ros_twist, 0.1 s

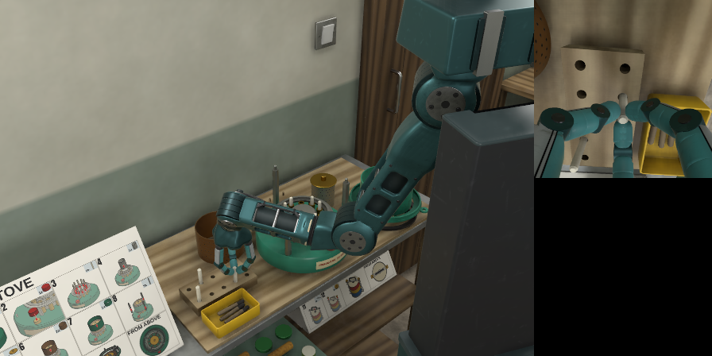R 356 339 86, 1 0 -100, -100 5 -1, 7, tips 0 -12 151, 10 6 151, -10 6 151. Base. Camera -667 501 1008, 82 -20 -54, -26 -97 -3

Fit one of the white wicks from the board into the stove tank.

twist: {linear: {x: 0.000, y: 0.000, z: 0.014}, angular: {x: 0.00, y: 0.00, z: 0.00}}
gripper: {position: 0.000}
thumb: {thumb_x: 0.000, thumb_y: 0.030, thumb_z: -0.022}
index: {index_x: -0.040, index_y: -0.016, index_z: -0.023}
middle: {middle_x: 0.040, middle_y: -0.016, middle_z: -0.023}
cmd_vel: {linear: {x: 0.000, y: 0.000}, angular: {z: 0.00}}
